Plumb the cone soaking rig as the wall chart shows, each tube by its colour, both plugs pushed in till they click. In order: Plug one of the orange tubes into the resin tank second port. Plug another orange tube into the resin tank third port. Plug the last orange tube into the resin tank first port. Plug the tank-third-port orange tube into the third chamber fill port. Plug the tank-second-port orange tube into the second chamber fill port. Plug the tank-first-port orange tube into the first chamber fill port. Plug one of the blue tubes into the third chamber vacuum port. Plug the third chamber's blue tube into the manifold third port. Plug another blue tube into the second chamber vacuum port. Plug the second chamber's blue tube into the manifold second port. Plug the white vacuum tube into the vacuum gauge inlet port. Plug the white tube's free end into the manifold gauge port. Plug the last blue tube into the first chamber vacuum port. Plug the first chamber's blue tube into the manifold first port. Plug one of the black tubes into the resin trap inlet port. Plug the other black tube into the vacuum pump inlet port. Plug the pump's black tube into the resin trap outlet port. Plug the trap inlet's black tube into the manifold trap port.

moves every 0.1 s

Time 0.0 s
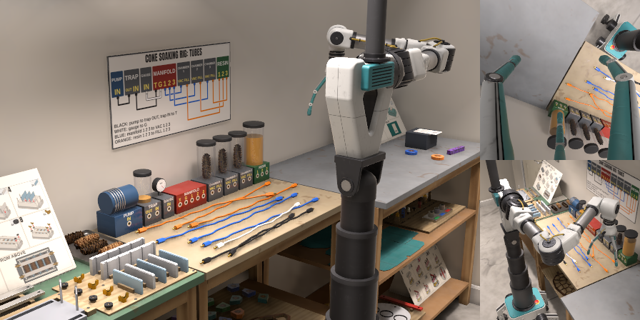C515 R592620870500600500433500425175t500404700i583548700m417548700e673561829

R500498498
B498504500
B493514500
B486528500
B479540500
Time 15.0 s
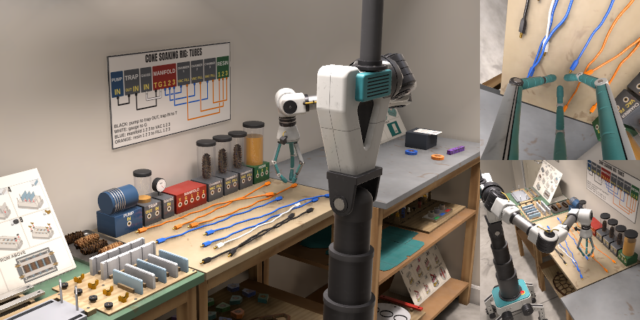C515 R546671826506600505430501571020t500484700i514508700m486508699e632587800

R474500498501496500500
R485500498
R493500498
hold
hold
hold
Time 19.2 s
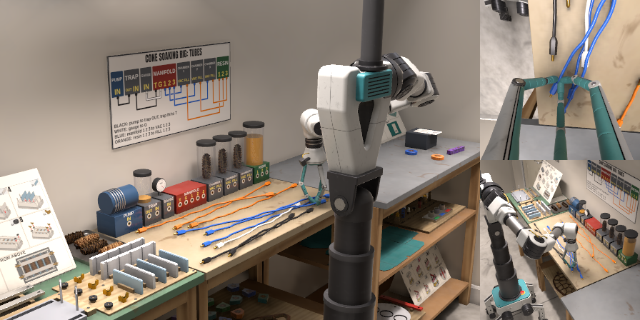C515 R570687809507600503458500591000t500489699i504503700m499503695e650584794

R500506498m505495498
hold
Rt500518493i477486488m509492495
R500501499t500521492i474484486m513490494
Rt500524490i470482483m516488491
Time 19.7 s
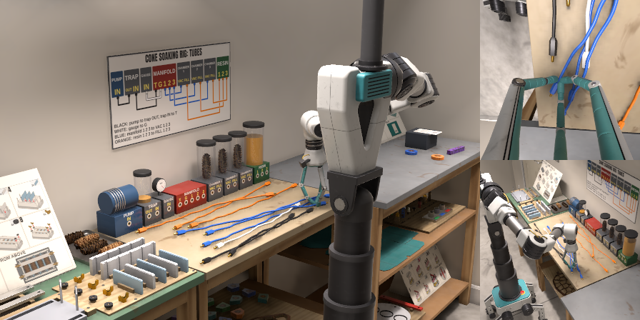C515 R570688809506600503459500591000t500489699i504503700m498503695e650584793

Rt500527489i467480481m519486490
Rt500524490i471482483m517488491
Rt500512495i486491492m506494498
Rt500500499i503501498m493502503
Rt500495501i510505500m488505505
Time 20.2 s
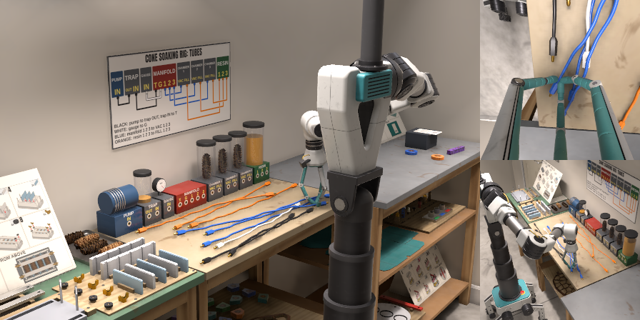C515 R570688809506600503459500591004t500488699i505504699m496504696e650584793

Rt500495501i511505500m486505505
Rt500495501i511504501m488504503
Ri508504502m492502502
Rt500496501i506503502m499500500
Rm503499499
Rt500502499i499500500m507497498
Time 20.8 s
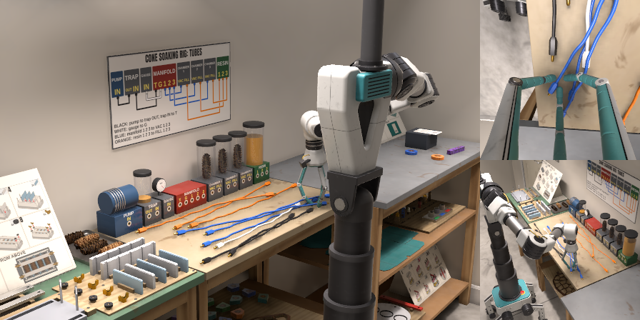C515 R570688809506600503459500591021t500484699i514508699m484509700e650584793

R499497498t500507498i493496498m511494496
R498492497t500509497i490495497m511494496
R494482499t500498501i502501501m497501501
R489470503501498500500t500495502m492503503
R482463515501495500500t500495502i507503503m490504503
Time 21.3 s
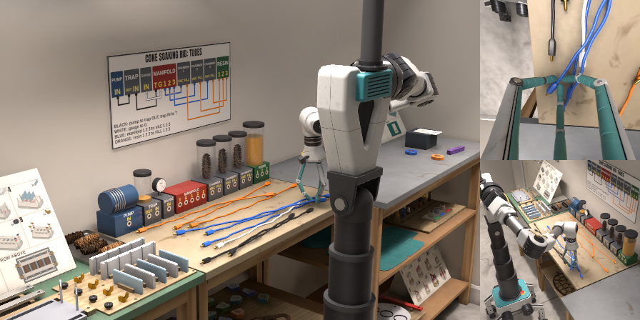C515 R569685809506600503458500591012t500486699i510506698m491506698e650584794

R475460532501490500500t500499500i502501501m497501501e484495509
R469465549501487501500
R466474559502484501500m502499500
R464485563502483501500
R464493565502482501500
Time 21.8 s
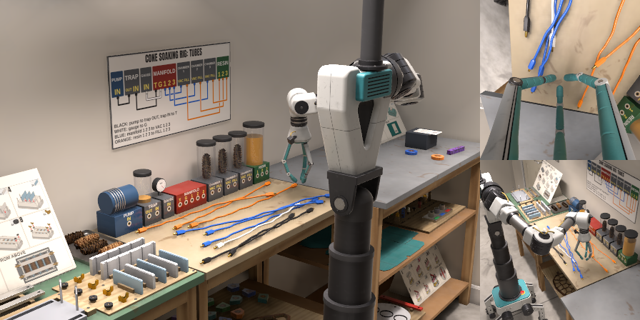C515 R555671830504600506442498581020t500484699i514508700m486508700e639585798

R463498566502482501500
R464500566503482502500e450509510
R466501563503483502500
R469501558503485502500
R474501548503487501500
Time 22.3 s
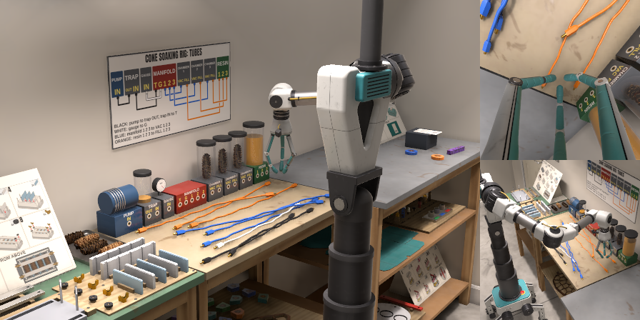C515 R539671858500600508423495563019t500484699i514508700m487507700e617589802

R480501536503490501500
R487500524503493501500
R492499515502496501500
R496499508
R498499503501499500500
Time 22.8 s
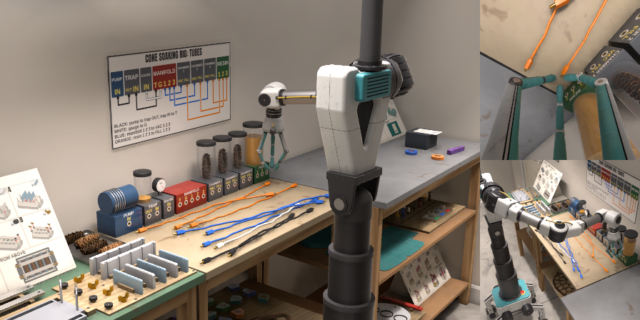C515 R533672870498600509417493555019t500484699i514508700m487507700e605589803

R499498500
R500498499
hold
hold
hold
R494507494
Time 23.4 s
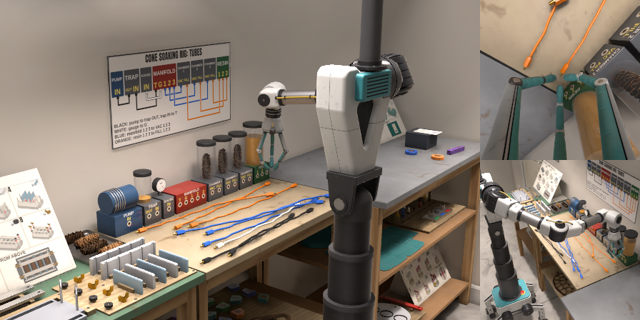C515 R533672871498599510417493555019t500484699i514508700m487507700e604589803

R487516490
R481527487
R480532487
R485531490
R492524494
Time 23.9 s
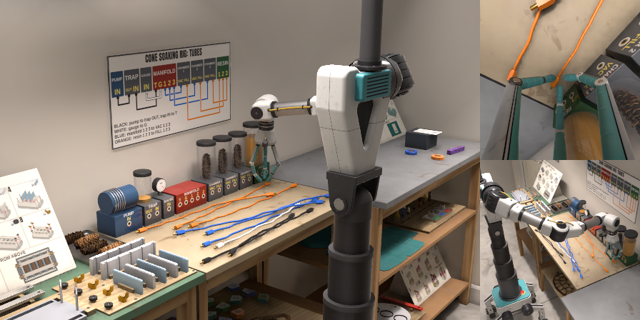C515 R526684867498600510417493555019t500484699i514508700m487507700e598595800

R497516497
R499510498501500500500
hold
hold
R501499498
hold
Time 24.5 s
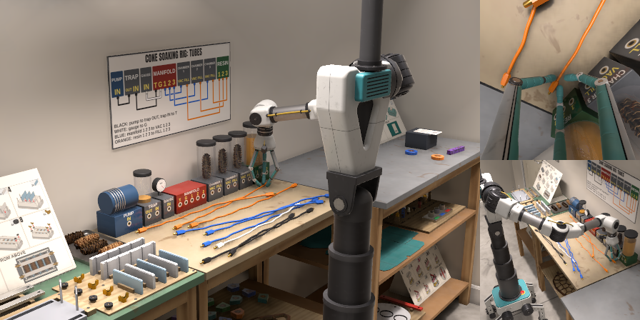C515 R525688866498599511417493555019t500484699i514508700m487507700e596597799

hold
R500500498t500502501i497498500m503498500
R499502497t500504501i495497500m505497500
Rt500505500m505497500
R499503498t500501500i495497500m506497500
Ri495497500m506496499
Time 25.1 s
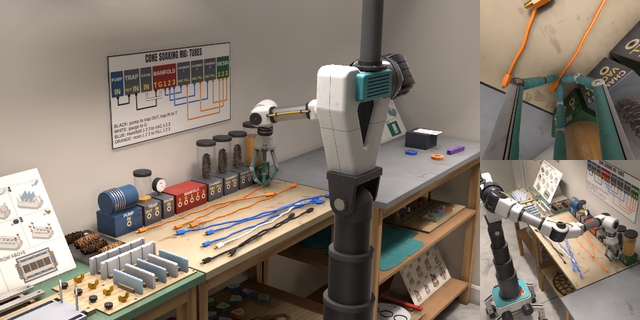C515 R525687866499599511417493555012t500486700i509505700m489507701e595597799

R499503498i495497500m507495499
Ri495497500m507495499
Ri495497500m507495499
Ri494497499m507494498
R500502497t500502500i497498499m504496498
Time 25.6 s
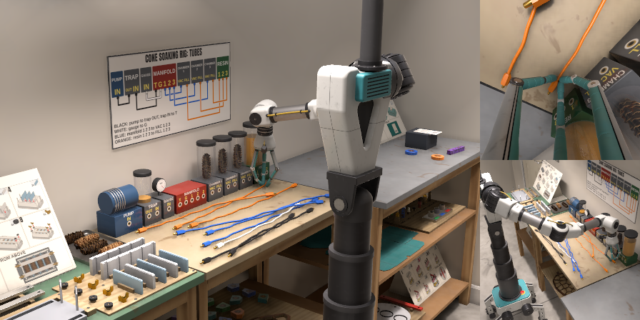C515 R525687866499599511417493555006t500485700i505502701m495505701e595597799

R500499497t500513495i483491492m517488491
R500494497t500524490i470483483m530481482e501495502
R501482497500497500500t500531486i461479476m538476475
R504469497501492500500t500526489i467483481m531480481
R510465495501482499500t500518494i475488488m522485489
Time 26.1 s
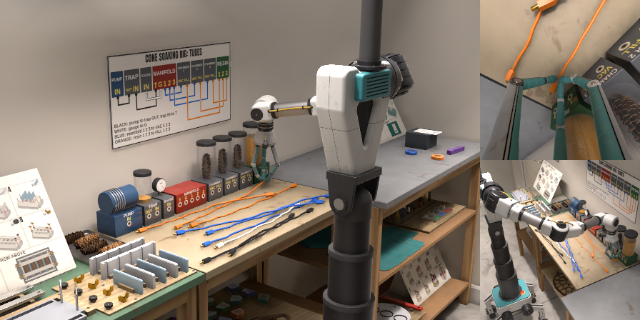C515 R526682866498599511414493550001t500487699i504501700m498503699e598594801

R515467495501472498500t500511497i484493493m514490494
R518475496502466497500t500507498i489496496m508493496
R519482496502463497500m509493496
R519489496502462497500
R519493496502462498500
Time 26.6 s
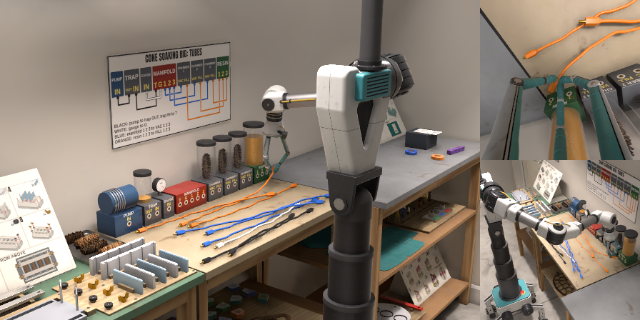C515 R533673865496599513400496500003t500486699i504501700m497503700e611589803

R519497496503462498500e525491501
R520500496503463499500
R520502497503463499500
R519505498503462500500
R515508501503462500500
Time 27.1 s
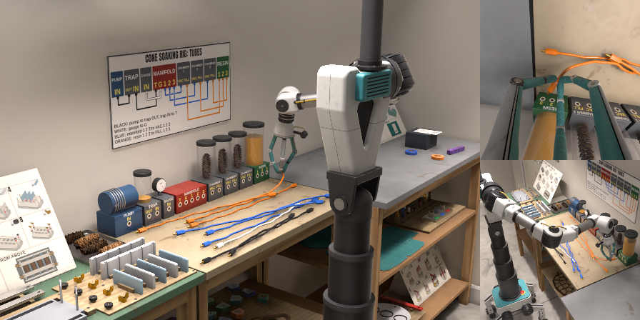C515 R541674864490599513416498446003t500486699i504501700m497503700e622586802

R509512505503464500500
R498516511502472500500
R487518515502482501500
R483516515501491501500
R485511511501496500500
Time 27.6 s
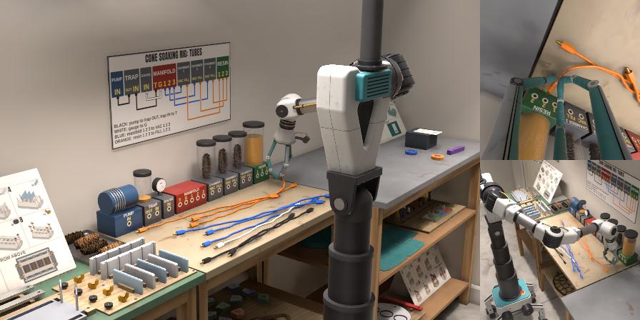C515 R538682870485598511437499422003t500486699i504501700m496503700e619589802

R491505506
R496501502
R499499500
hold
hold
hold
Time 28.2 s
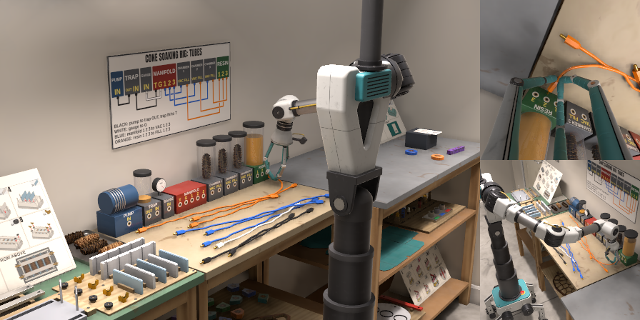C515 R536683871485598512438500422003t500486699i504501700m496503700e615590802

R494498499
R489497501
R488496502
R491497502
R495498502
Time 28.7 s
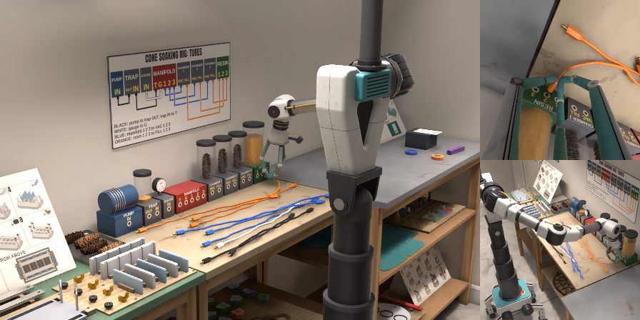C515 R533682872485598512438500422003t500486699i504501700m496503700e611590802

R496498501
R496498501
R496497501
R498496501501498500500
R499495501501496500500
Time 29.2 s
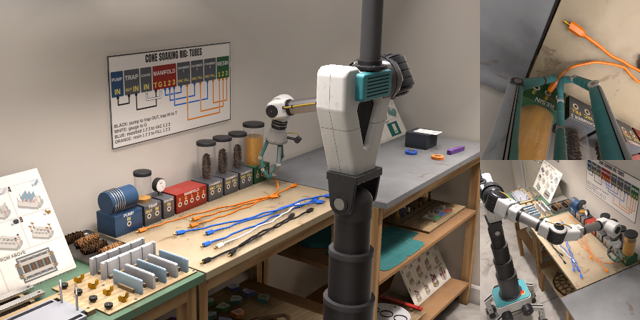C515 R532682873485598512438500422003t500486699i504501700m497503700e608591802

R499494502500495500500
R499493502500495500500
R497494502500496500500
R496495501
hold
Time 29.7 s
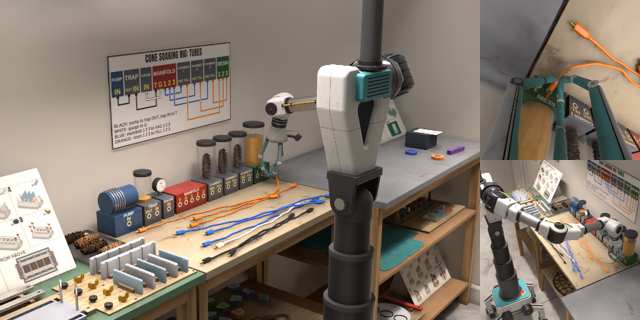C515 R531681875485598510443500418003t500486699i504501700m497504700e607590803

R496497500
hold
hold
hold
R497497500501500501500
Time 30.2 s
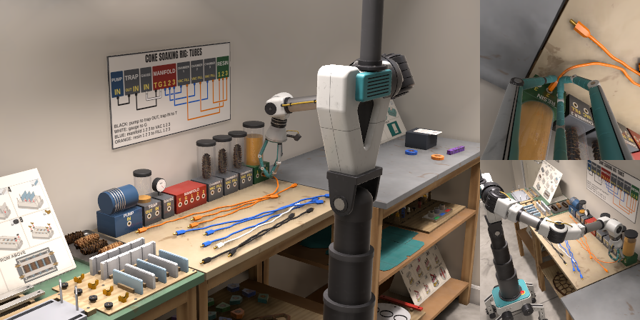C515 R531681875485598510443500418003t500486699i504501700m497504700e606590803

hold
R494497502
R491497504
R488496505
R487496505
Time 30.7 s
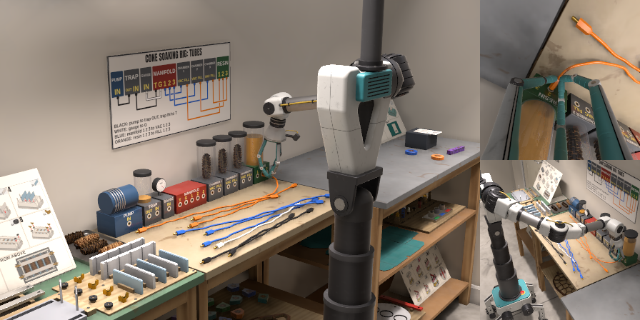C515 R530681876485598510442500418004t500487699i508502701m499504699e604590802

R488495504
Ri485494494
R496498499
R502499496
R503499496
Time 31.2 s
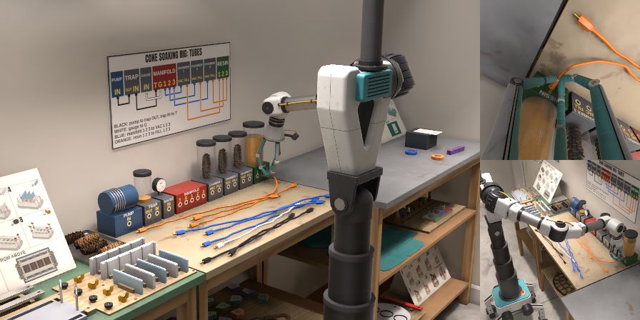C515 R529681876485598511443500418005t500486699i508502701m499504699e603590802

R503500496
hold
R502499497
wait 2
Rm508493496
Rt500505499i492497496m503496497
Rt500501500i500502498m495501499
